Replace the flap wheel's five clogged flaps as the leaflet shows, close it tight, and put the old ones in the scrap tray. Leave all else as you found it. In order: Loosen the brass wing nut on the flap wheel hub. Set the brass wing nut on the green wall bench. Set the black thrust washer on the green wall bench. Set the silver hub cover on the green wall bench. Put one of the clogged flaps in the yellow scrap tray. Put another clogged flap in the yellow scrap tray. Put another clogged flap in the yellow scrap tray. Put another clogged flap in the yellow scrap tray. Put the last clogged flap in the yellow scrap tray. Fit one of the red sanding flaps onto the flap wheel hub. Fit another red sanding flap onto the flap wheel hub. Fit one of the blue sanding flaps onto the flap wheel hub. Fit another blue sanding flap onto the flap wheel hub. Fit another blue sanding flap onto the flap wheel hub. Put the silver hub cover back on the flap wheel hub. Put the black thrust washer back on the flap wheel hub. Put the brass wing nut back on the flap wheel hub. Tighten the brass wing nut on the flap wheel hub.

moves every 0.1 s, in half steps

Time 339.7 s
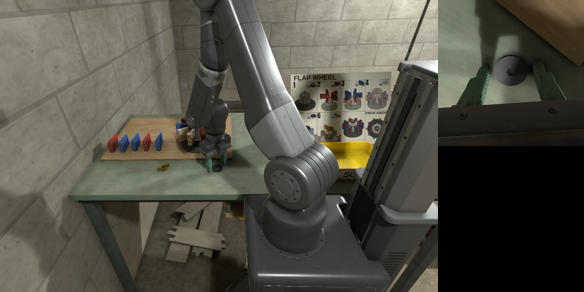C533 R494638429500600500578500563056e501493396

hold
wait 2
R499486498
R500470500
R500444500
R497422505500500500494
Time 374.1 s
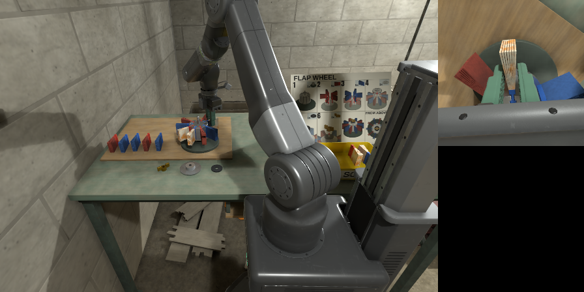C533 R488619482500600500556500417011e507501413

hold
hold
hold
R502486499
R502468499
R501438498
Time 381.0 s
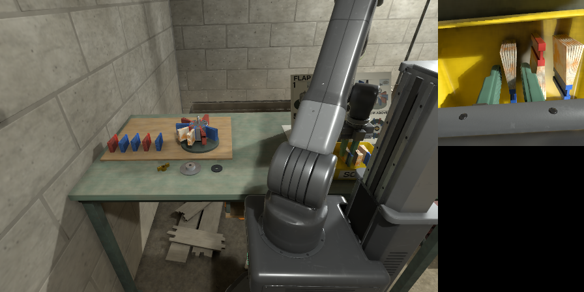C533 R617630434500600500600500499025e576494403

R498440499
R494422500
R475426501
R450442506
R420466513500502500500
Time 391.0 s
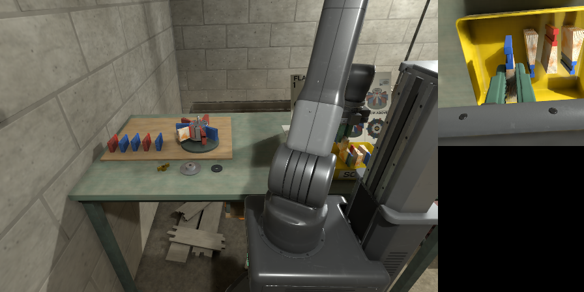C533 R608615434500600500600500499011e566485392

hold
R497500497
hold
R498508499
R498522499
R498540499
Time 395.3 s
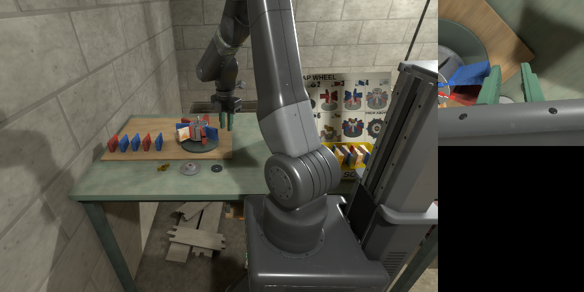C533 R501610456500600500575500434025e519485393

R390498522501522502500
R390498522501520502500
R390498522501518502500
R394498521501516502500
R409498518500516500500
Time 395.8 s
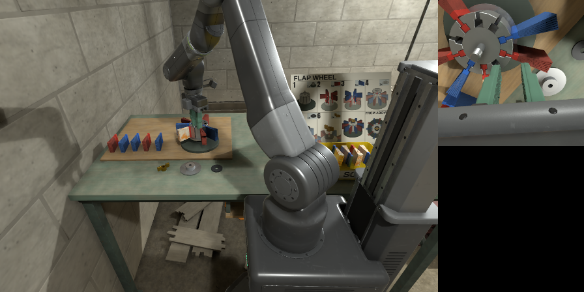C533 R472610462500600500562500422025e505492397

R427498515500514500500
R448498509501510502500
R470498505501506502500
R486496502
R496498499
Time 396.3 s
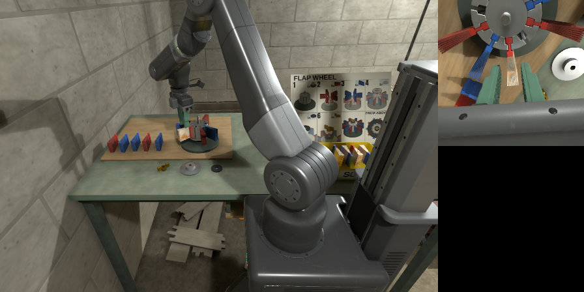C533 R462610464500600500557500418025e498496399

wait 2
R502498499
hold
R502506499
R504520499
R504532499
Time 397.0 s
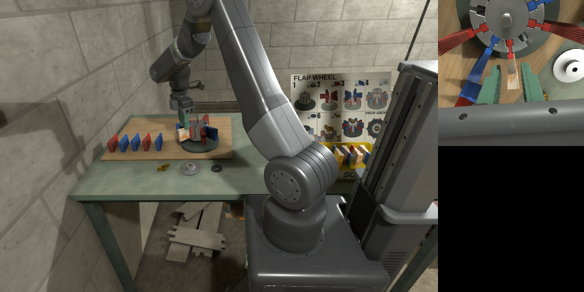C533 R462613465500600500557500418025e497497400

R504534499
R502526499
R502518499
R501510498
hold
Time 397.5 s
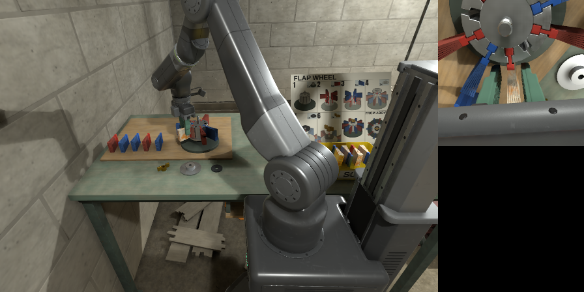C533 R462619465500600500557500418025e495499403

hold
R501498498502502499475
hold
hold
hold
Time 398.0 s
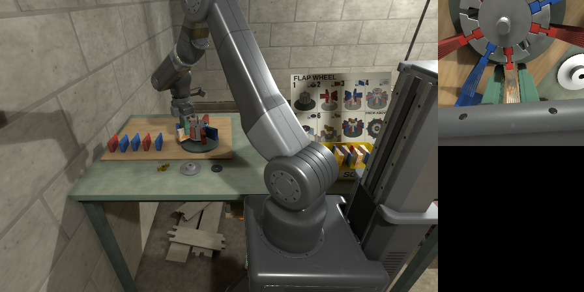C533 R462619464501600500556500417011e495499402

hold
R502498499
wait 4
R504496499
R506496500
hold
R506498500500500500500
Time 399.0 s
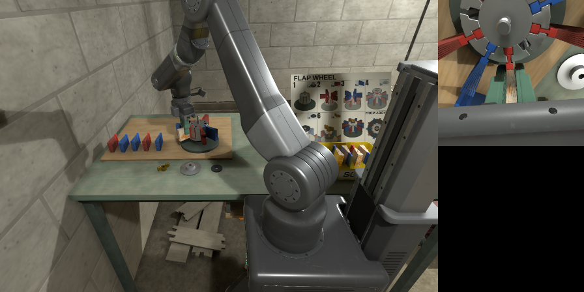C533 R462619464500600500557500418011e495499402

hold
hold
R504486499
R504472499
R504442501
R506418498
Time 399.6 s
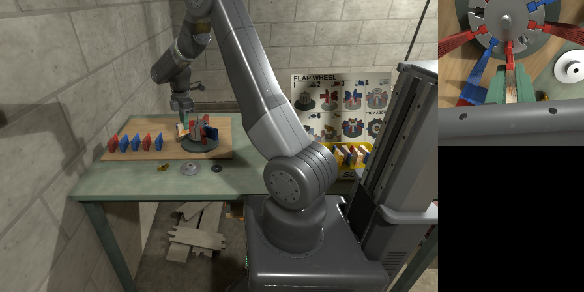C533 R462611465500600500557500418011e497497400

R508406498
R514412498
R537438491500498500500
R570470482500494500500
R597494476500490500500
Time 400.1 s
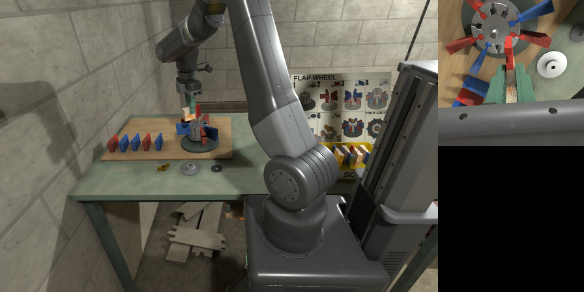C533 R473595463500600500559500419011e507488392

R607508475500486500500
R609514474500484500500
R609516474499482498500
R611516474499480498500
R609516474501480498500
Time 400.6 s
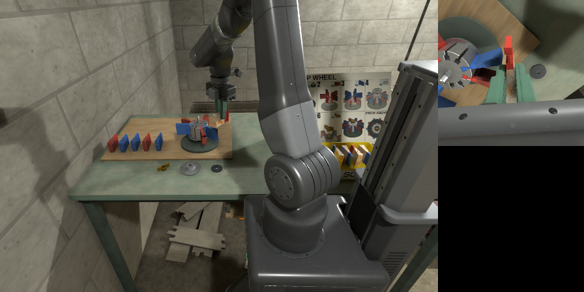C533 R502599456500600500571500430011e520482387

R609516472502478499500
R609516472500476500500
R609516474499474498500
R610516476499474498500
R609516474499474498500
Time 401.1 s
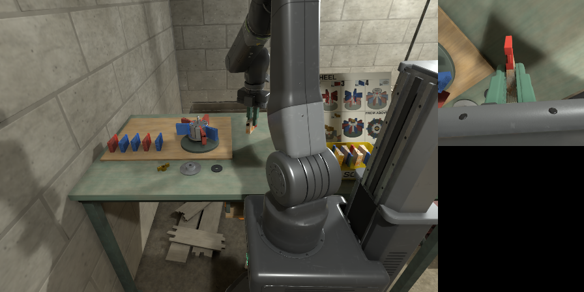C533 R531604450499600500585501448011e531480384

R609516474499472498500
R609516474501472498500
R609516474501474498500
R609516474499474498500
R608516477499474498500
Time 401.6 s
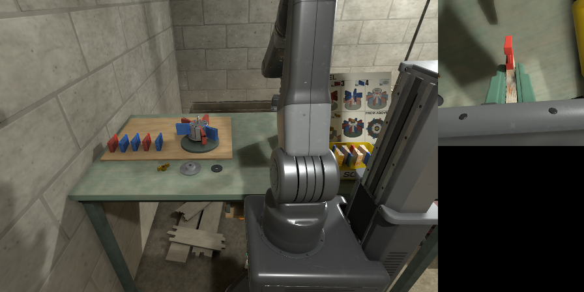C533 R561609443499600500596501471011e542479385

R608516477499476498500
R609516474501476498500
R609516474501478498500
R605514475499480498500
R594514479499484498500
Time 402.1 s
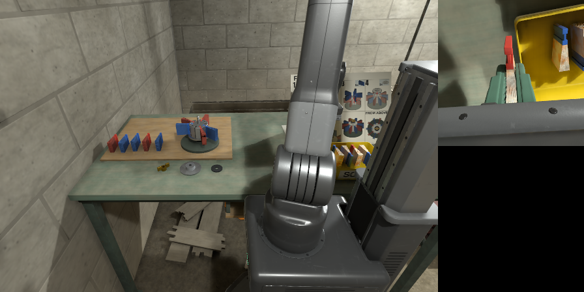C533 R586613437499600500599501489011e554482389

R578512483499486498500
R555508488499488498500
R536504494499490498500
R518500497
R507500496
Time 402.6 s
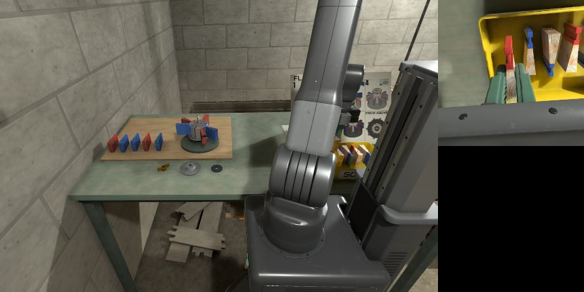C533 R601615435500600500600500499011e561484391

hold
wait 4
R496498499
R494498500
hold
hold
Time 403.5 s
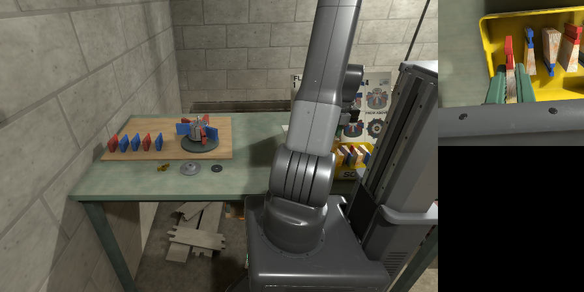C533 R600615435500600500600500499011e561484391

R497502497
R496516495
R494532495
R497550497
R498560499
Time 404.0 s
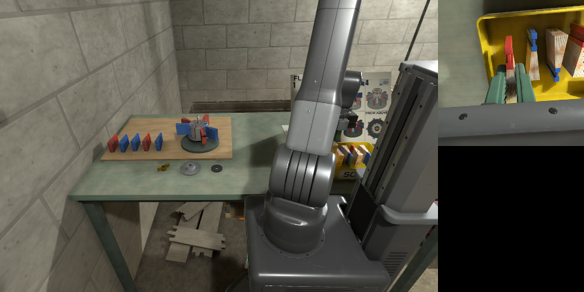C533 R600622434500600500600500499011e564486396

R498552499
R498536499
R497520497
R499512498502498499514
R499504498
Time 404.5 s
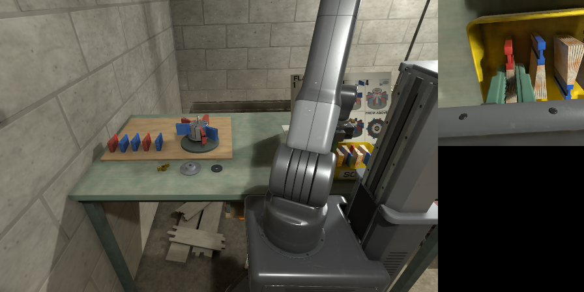C533 R600631434500600500600500499011e567491403

R499500498500500500500
hold
hold
hold
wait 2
R498486499
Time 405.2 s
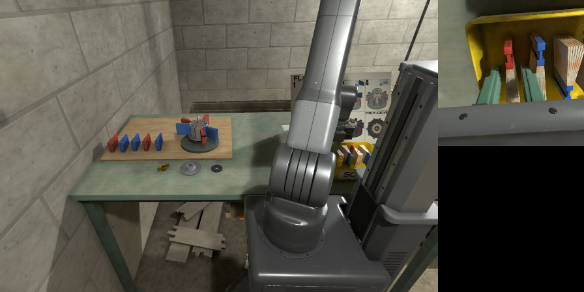C533 R600631434500600500600500499025e567491403

R498468499
R498438499
R491416498
R466410504
R438420508
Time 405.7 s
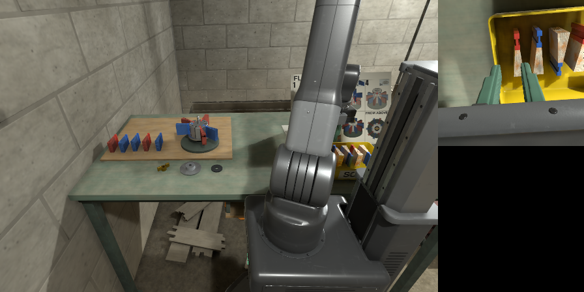C533 R595612435500600500600500499025e560483391

R412444513
R396470516
R389490518
R387498519
R387502519
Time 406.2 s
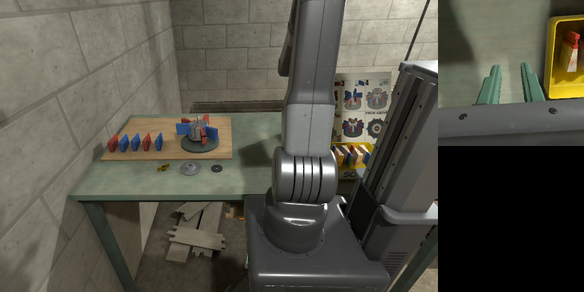C533 R568607440501600500600499499025e546479383

R387504519
R387504519
R384504517
R385504519
R387504519
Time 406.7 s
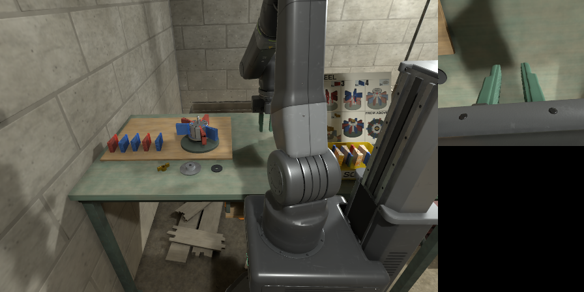C533 R538608445501600500600499499025e535479384

R387504519
R387504519501502502500
R387506519
R387506519
R387504520
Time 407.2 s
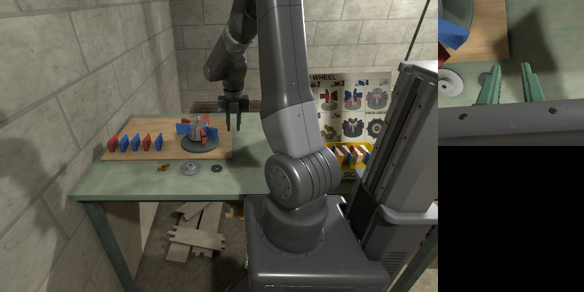C533 R508609450501600500600499499025e523482388

R387504520
R387504519
R387504519
R389504520
R389504520
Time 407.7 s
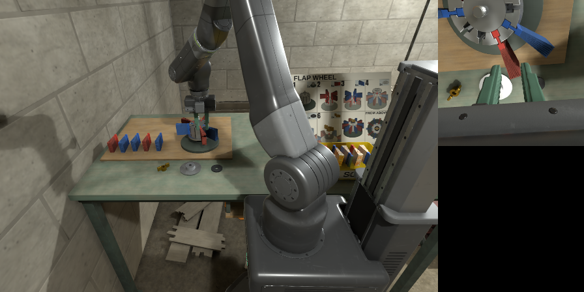C533 R478610456501600500600499498025e508488393

R389504518
R389504518
R389502518
R389502520
R390502517
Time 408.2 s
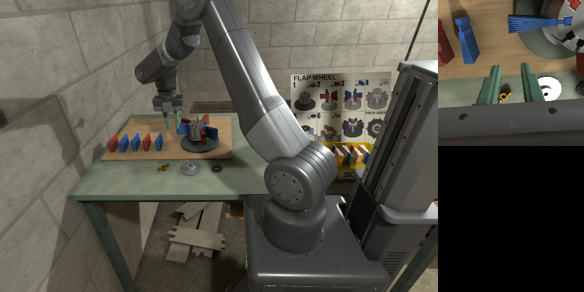C533 R448611461501600500600499498025e492498397

R390504517
R390506517
R397514518
R417526514
R440536509501502502500
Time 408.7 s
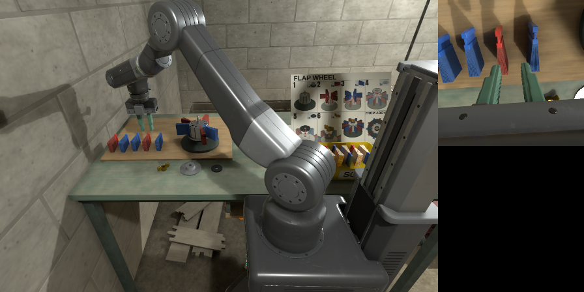C533 R423614465501600500600499498025e476513402

R468534505
R488524501
R500510500
R501504498
hold
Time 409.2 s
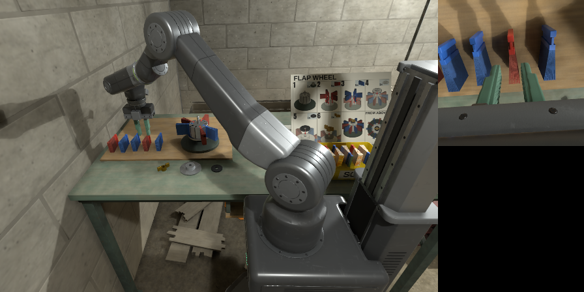C533 R418620466500600500600500498025e472518404

hold
hold
R504498499
hold
R504502499
R504510501
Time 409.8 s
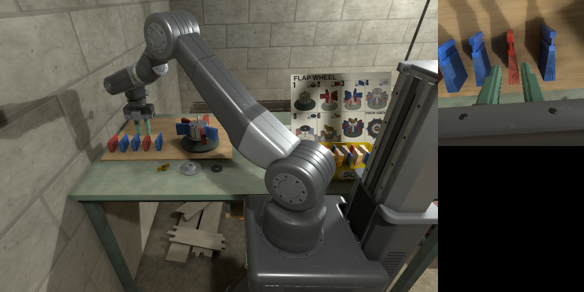C533 R419621466500600500600500498025e472518404

R505522503
R504532501
R502532499
R501526498
R501516498
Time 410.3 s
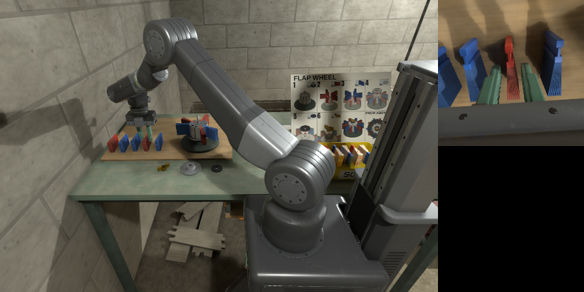C533 R419629467500600500600500498025e471522406

R501510498
hold
hold
R501498498500500500475
hold
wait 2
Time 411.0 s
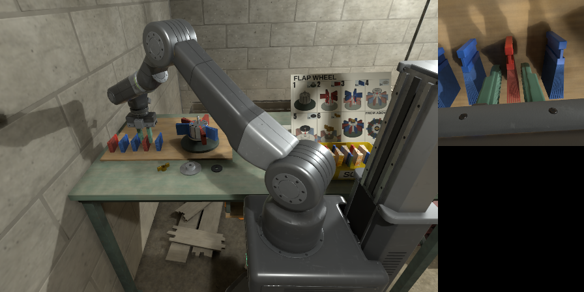C533 R419630467500600500600500498014e470523406

R504498499
hold
hold
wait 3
R503496497
hold
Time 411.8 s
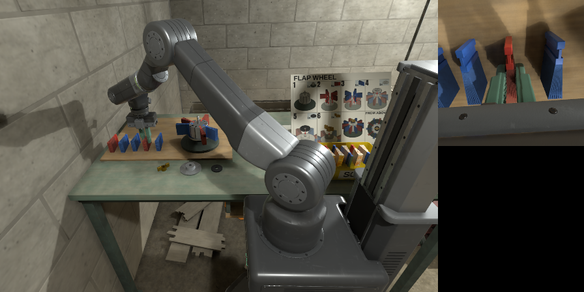C533 R419630467500600500600500498011e470523406

R504498499
hold
hold
R501484498
R501466498
R503446497
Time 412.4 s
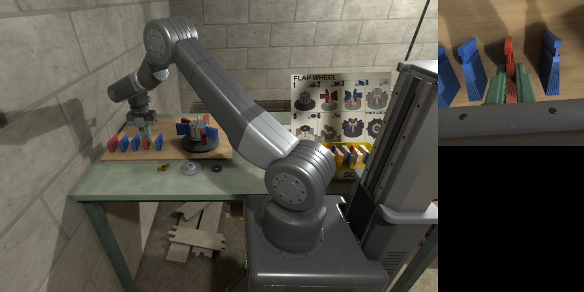C533 R420628467500600500600500498011e471521405

R510432497500502500500
R520428496500512500500
R532434497500522500500
R547444497500530500500
R555450496500538500500
